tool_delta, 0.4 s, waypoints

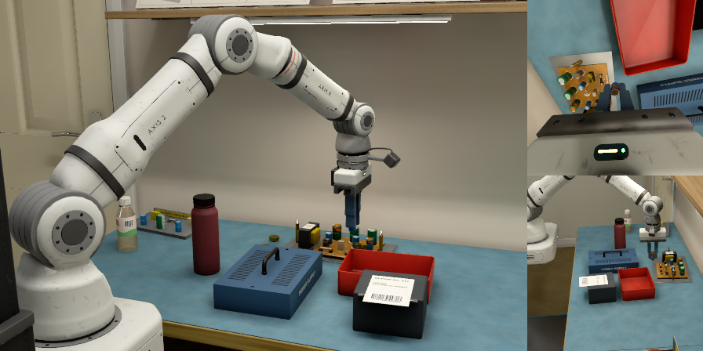R 186 437 1339, 1 100 1, -45 1 -89, 15. Base. Camera 546, 0 24 97, 100 2 0

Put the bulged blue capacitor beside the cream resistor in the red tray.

R537561519499500500486
